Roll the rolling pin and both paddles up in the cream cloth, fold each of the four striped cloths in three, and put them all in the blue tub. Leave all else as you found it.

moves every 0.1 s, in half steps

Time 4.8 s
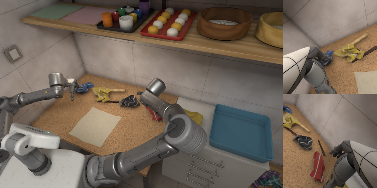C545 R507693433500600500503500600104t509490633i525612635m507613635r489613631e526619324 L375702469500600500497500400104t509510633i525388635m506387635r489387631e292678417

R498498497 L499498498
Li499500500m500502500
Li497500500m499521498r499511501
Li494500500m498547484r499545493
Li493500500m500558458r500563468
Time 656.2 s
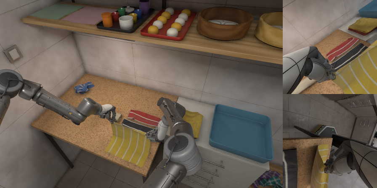C545 R499717388425557534499550413000t517543636i526554636m508550634r489546560e524633314 L445713413508599489448495415000t517458636i526447635m508448635r489454560e354610384

R512530525509492492500t503523491 L512532525t503476491
R509530525509492492500t503523491 L510532526t503476491
R508530523511492491500t503523492 L510532526t503476491
R510530522513490490500t503523492 L509532525502500499500t503476491
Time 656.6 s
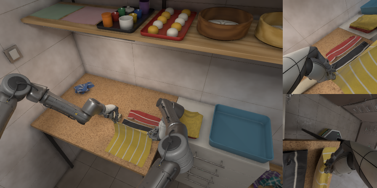C545 R501723393426559534507556417000t517543636i526554636m508550634r489546560e520639318 L447720419508599489448495415000t517458636i526447635m508448635r489454560e357616386

R512530521515488489500t503523492 L511532524503500498500t503476491
R508530518515488487500t503523492 L510534522505500497500t503476491
R507526517515488487500t503523491 L507532521505500497500t503476491
R505522513514490488500t503523491 L507528517505500497500t503476491
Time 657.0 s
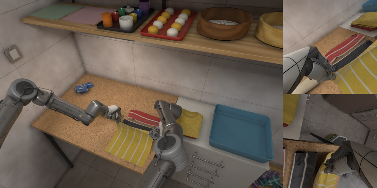C545 R503729398428561533517562424000t517543636i526554636m508550634r489546560e516644321 L449727424509599492448498415000t517458636i526447635m508448635r489454560e360625387

R505518509510492490500t503523491 L504522511505500497500t503476491
R501512506507494492500t503523492 L502516508t503476491e508524502
R501504502504496495500t503524492 Lt503476491e510514501
R499498498t503524492 Lt503476491
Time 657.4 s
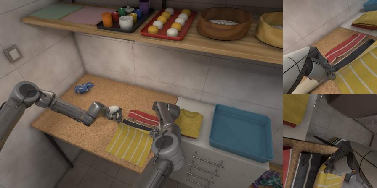C545 R504733400429563533525565428000t517543636i526554636m508550634r489546560e515645322 L450730426510599494448500415000t517458636i526447635m508448635r489454560e360629388

Rt503523491 Lt503476491
Rt503523491 Lt503476491
Rt503523491 L499498498t503476491
Rt503524492 Lt503476491
R497496495t503524492 Lt503476491
Rt503524492 L497498499t503476491
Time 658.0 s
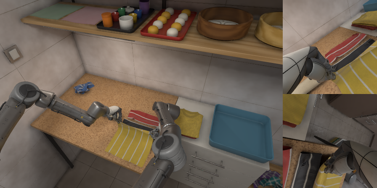C545 R504732400430563533525565428000t517543636i526554636m508550635r489546560e515645322 L450730426510599494448500415000t517458636i526447635m508448635r489454560e360630388

Rt503523491 Lt503476491
Rt503523491 Lt503476491
Rt503523491 Lt503476491
Rt503523491 Lt503476491
R499498494503498498500t503524492 L498498497502500499500t503476491
R499498494505494497500t503524492 L498498492505500497500t503476491
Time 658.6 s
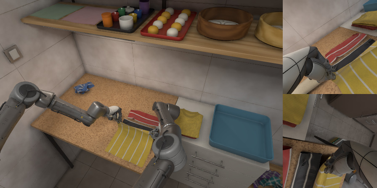C545 R504733399430563533525566429000t517543636i526554635m508550634r489546560e516644321 L450730426511599494448501415000t517458636i526447635m508448635r489454560e360630388

R498498492509492495500t503524492 L495500487507500496500t503476491
R495498491512488493500t503523491 L494502485509500495500t503476491
R496500489516486491500t503523491 L492504482510500494500t503476491
R495502487517484490500t503523491e511482491 L493504479514500492500t503476491
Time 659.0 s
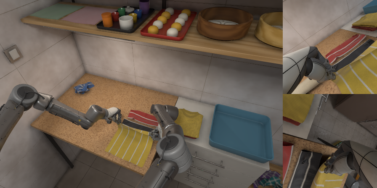C545 R503733398430563532534570437000t517543636i526554635m508550634r489546560e519641319 L449731424514599500448508415000t517458636i526447635m508448635r489454560e355634389

R494504485516484488500t503524491 L489508476513500490500t503476491
R491506484516484488500t503524491 L488510475513500490500t503476491
R491514480516484488500t503524491 L486518471513500490500t503476491
R491512480517482490500t503524491 L488518470514500492500t503476491e478546498
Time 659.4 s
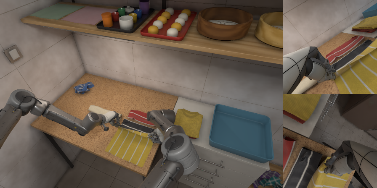C545 R502735396431565532546573450000t517543636i526554635m508550634r489546560e523635315 L447733420520597510449519416000t517458636i526447635m508449635r489454560e348643388

R491516475516482488500t503524491e512488489 L485522469514500492500t503476491e483544498
R489518472516484488500t503524491e506484494 L487524468513500490500t503476491
R488514475516484488500t503524491 L486524471511500491500t503476491
R486520476515486489500t503524491 L486530471510500494500t503476491
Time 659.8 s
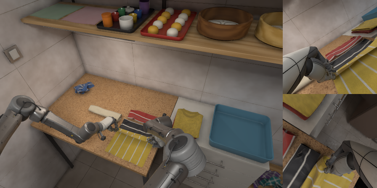C545 R500739391432567531557574465000t517543636i526553635m508550634r489546560e526631313 L445738414525595519451530418000t517458636i526447635m508449635r489454560e344652388

R488518479514488492500t503524491 L490528474510500494500t503476491
R491518480510488494500t503524491 L491528475509500495500t503476491
R492514482509490495500t503524491 L491524480507500496500t503475491
R494510485506492494500t503524491 L492518486t503475491
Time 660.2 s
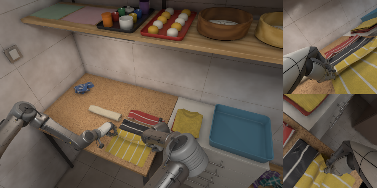C545 R498743387433568531563574475000t517543636i526553635m508550634r489546560e526629312 L443743410528593524451536420000t517458636i526447635m508449635r489454560e341660386

R495504491t503524491 L495510491t503475491
R497502495t503524491 L497504495502500499500t503475491
Rt503524491 Lt503475491
Rt503524491 Lt503475491
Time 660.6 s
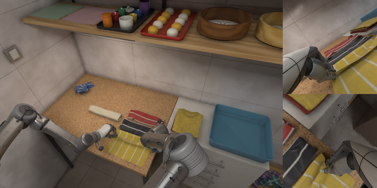C545 R497744386434568530565573478000t517543636i526553635m508550634r489546560e526629312 L442745409529592526452538421000t517459636i526447635m508449635r489454560e341662385

Rt503524491 Lt503475491
Rt503524491 Lt503475491
Rt503524491 Lt503475491
R499498498t503524491 Lt503475491
Rt503524491 Lt503475491
Rt503524491 Lt503475491
Rt503524491 Lt503475491
Rt503524491 Lt503475491
R498498497t503524491 Lt503475491
R495500491t503524491 L496498493t503475491
R494500485t503524491 L495498487t503475491e500498500
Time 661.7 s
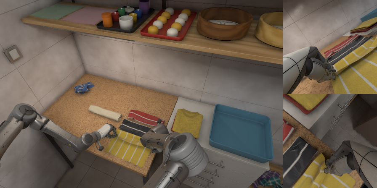C545 R497744386434568530565573478000t517543636i526553635m508550634r489546560e526628312 L442745409529592526452538421000t517459636i526447635m508449635r489454560e341662385

R493498483t503524491 L493500483t503475491e500498500
R494498485t503524491 L494500485t503475491
R495498491t503524491 Lt503475491
R497498495t503524491 Lt503475491
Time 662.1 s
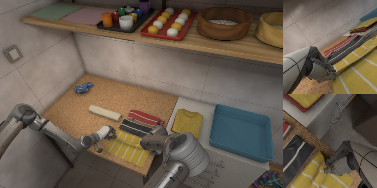C545 R496744383434568530565573478000t517543636i526553635m508550634r489546560e526627311 L441746406529592526452538421000t517459636i526447635m508449635r489454560e340662385

Rt503524491 Lt503475491
Rt503524491 Lt503475491
Rt503524491 Lt503475491
Rt503522492i497490496m498494497 Lt503477492i497508497m498507496
Rt501512495i499498499m499502499r500499503 L499496498t501488495i499500499m499498498r500501503
Rt499496498i500511502m500514501r500499506 L498496497t499505498i501487502m500485501r500502508
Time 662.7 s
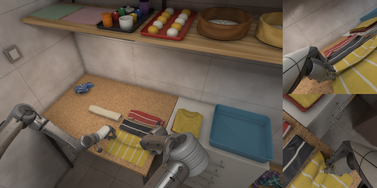C545 R496744383434568530565573478000t517542636i526553635m507551634r489546561e526627311 L441746406529592526452538421000t517458636i525446636m508448634r489454561e340662385

Rt498488498i501518501m500521501r500496508 Lt498514498i501479501m499481500r500501508
Rt498486499i501519501m500520502r500498508 Lt497516499i500479500m499479501r500501506
Rt498489500i500514499m500510500r500499506 Lt498512500m499489501r500501504
Rt499496500i499505498 Lt499504500i500495498r500501503
